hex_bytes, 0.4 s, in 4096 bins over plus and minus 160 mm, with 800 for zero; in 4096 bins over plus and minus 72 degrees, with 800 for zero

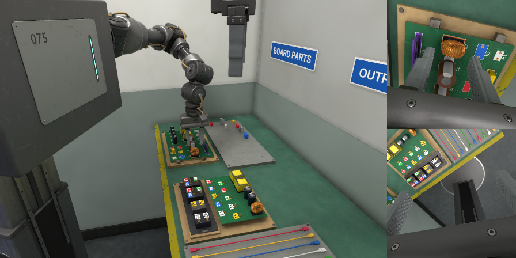R 74 76 437, 0 100 0, -21 0 -98, 110. L -7 479 918, 1 100 1, -98 1 -18, 45. Base. Camera 564, -1 42 91, 100 3 0

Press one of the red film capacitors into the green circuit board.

7FF80E7FF8008008000008077FC7FB8008008009867E8801738
